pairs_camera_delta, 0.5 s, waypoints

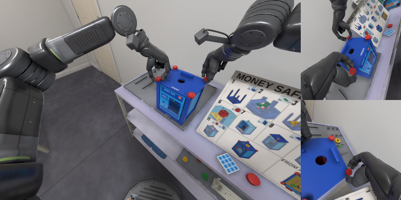R 234 -94 418, 5 69 72, 18 -72 67, 27, tips 15 26 124, 24 68 126, 6 68 126, -10 40 66, -21 39 60. L 33 -98 435, 4 69 72, -99 14 -9, 26, tips 15 -26 124, 24 -67 125, 6 -67 125, -10 -40 66, -21 -40 59. Base. Head 12 38. Camera 470, -3 -68 -73

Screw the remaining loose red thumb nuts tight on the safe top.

R: position x=+2 y=+1 z=+1 rotation rx=-2.0 ry=-31.0 rz=-31.8 grip=-2 thumb thumb_x=+0 thumb_y=+2 thumb_z=+1 index index_x=+0 index_y=-3 index_z=+0 middle middle_x=+0 middle_y=-2 middle_z=+0 ring ring_x=+0 ring_y=+0 ring_z=-1 little little_x=-1 little_y=+0 little_z=-1 | L: position x=+2 y=+0 z=+0 rotation rx=-1.5 ry=-30.8 rz=-31.9 grip=-2 thumb thumb_x=+0 thumb_y=-2 thumb_z=+0 index index_x=+0 index_y=+2 index_z=+0 middle middle_x=+0 middle_y=+2 middle_z=+0 ring ring_x=+0 ring_y=+0 ring_z=+0 little little_x=+1 little_y=+0 little_z=+0 | base forward=+0 left=+0 turn_left=+0.0 | head pan=-0.4 tilt=+0.0
